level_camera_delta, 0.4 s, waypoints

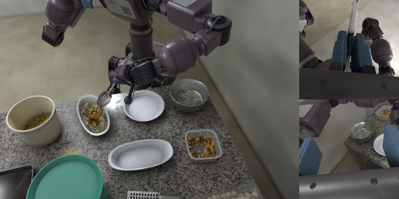R -227 385 936, 84 6 -54, -54 16 -83, 94. L -143 609 670, -68 58 45, -68 -72 -11, 11. Camera 1594, -2 74 67, 100 2 0

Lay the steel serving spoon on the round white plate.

R500500500500500500500 L563523533454505463489
